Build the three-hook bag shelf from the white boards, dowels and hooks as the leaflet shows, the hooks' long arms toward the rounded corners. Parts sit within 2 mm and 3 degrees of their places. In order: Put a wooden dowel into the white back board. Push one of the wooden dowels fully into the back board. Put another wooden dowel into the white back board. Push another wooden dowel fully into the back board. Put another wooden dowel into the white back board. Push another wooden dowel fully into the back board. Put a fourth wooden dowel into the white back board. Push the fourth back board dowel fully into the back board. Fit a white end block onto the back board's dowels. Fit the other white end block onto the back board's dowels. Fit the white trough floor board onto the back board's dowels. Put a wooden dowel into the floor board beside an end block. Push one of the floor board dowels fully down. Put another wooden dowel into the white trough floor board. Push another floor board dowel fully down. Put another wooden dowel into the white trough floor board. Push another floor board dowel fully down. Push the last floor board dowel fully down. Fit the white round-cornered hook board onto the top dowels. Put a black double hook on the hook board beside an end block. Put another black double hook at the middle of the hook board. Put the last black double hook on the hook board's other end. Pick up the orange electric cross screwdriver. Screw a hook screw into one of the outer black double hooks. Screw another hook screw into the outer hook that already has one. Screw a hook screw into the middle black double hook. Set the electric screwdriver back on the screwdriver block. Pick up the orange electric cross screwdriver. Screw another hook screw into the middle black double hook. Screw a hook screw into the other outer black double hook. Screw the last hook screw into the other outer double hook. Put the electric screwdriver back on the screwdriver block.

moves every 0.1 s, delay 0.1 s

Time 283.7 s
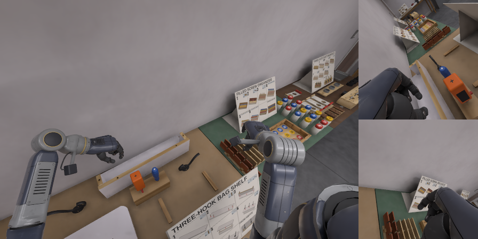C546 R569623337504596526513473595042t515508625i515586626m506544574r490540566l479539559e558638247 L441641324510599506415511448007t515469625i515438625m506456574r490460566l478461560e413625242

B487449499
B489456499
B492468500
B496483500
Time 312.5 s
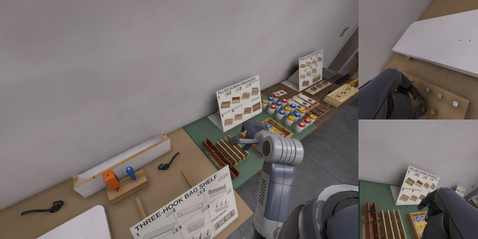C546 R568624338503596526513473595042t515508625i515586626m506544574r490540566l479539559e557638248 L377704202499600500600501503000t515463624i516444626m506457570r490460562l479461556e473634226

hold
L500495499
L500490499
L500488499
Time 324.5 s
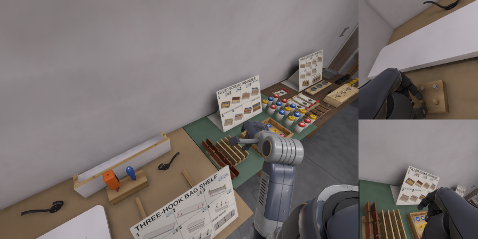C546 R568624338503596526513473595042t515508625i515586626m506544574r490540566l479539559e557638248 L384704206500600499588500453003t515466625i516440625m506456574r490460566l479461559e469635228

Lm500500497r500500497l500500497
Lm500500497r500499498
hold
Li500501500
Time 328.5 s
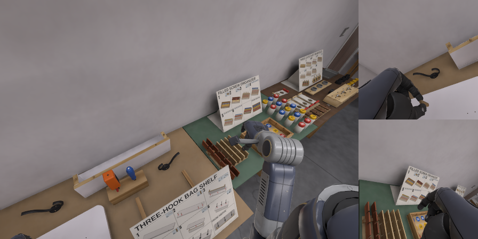C546 R568624338503596526513473595042t515508625i515586626m506544574r490540566l479539559e557638248 L392656257491599510572513432000t515463624i516443625m506456569r490459562l478461556e486629222

L507471543503507502500
L508471543503507502500
L507471542503507503500
L507471542503506503500
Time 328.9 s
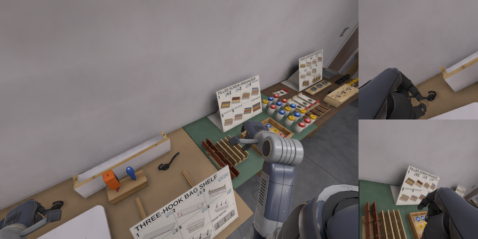C546 R568624338503596526513473595042t515508625i515586626m506544574r490540566l479539559e557638247 L395643277489598514564518425000t515463624i516443625m506456569r490459562l478461556e477633219

L508471542503506502500
L508472541503507502500
L506477534502506502500
L504482525502504501500
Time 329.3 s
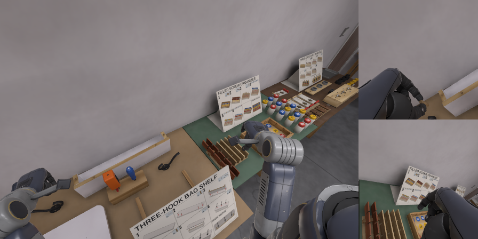C546 R568624338503596526513473595042t515508625i515586626m506544574r490540566l479539559e557638247 L398631296487597519555523420000t515463624i516443625m506456569r490459562l478461556e456638220

L503488516502503501500
L502492509
L502495503
L501498500
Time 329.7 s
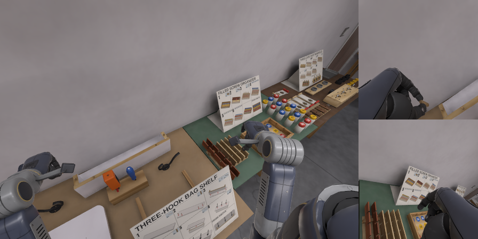C546 R568624338503596526513473595042t515508625i515586626m506544574r490540566l479539559e557638247 L400625304486597521551526418000t515463624i516443625m506456569r490459562l478461556e445638224

hold
hold
B504498500
B514491500
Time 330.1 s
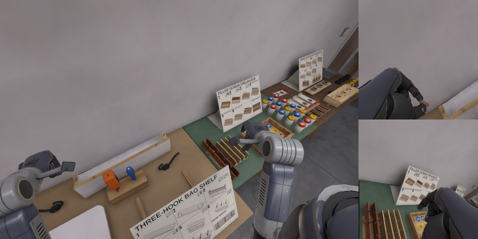C546 R568624338503596526513473595042t515508625i515586626m506544574r490540566l479539559e557638247 L400625305486597522551526418000t515463624i516443625m506456569r490459562l478461556e444638224

B527483500
B534479500
B532480500
B522486500
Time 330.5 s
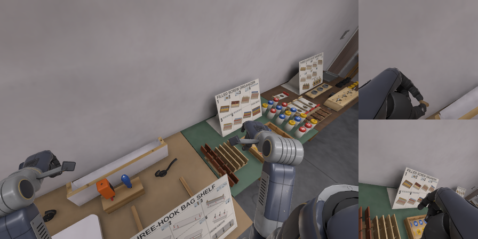C546 R568624338504596527513473595042t515508625i515586626m506544574r490540566l479539559e557638246 L400625305486597522551526418000t515463624i516443625m506456569r490459562l478461556e444638223

hold
hold
hold
hold
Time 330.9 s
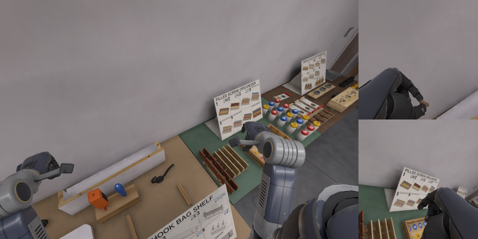C546 R567624336503596526513473595042t515508625i515586626m506544574r490540566l479539559e556638245 L399625303486597521551526418000t515463624i516443625m506456569r490459562l478461556e444638222

hold
hold
hold
Lt501498500
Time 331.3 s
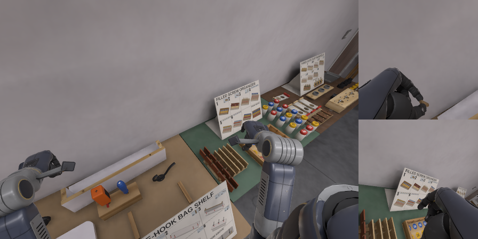C546 R568624338503596526514474595042t515508625i515586626m506544574r490540566l479539559e557638247 L400625305486597521551526418000t515463624i516443625m506456569r490459562l478461556e444638224

hold
hold
R499499497 L505504502500501500500
L514511511499502499500
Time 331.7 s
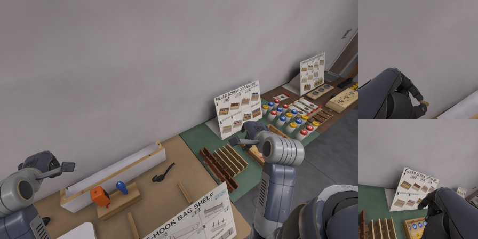C546 R568624338503596527513473595042t515508625i515586626m506544574r490540566l479539559e557638248 L400625305486597522551526418000t516463624i516443625m506456569r490459562l478461556e444638224

L523517519497503499500
L529521523497503499500
L534523525497503498500
L535525524497504498500
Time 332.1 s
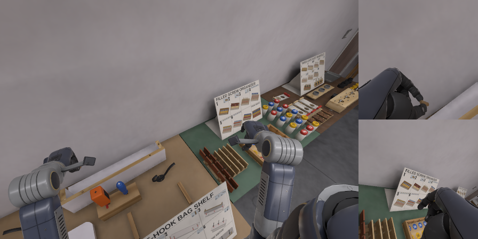C546 R568624338503596526513474596042t515508625i515586626m506544574r490540566l479539559e557638247 L410633313489598518548521415000t516463624i516443625m506456569r490459562l478461556e445638223

L535525524497505498500
L535525525496504498500
L534525527496504498500
L535526527497504498500
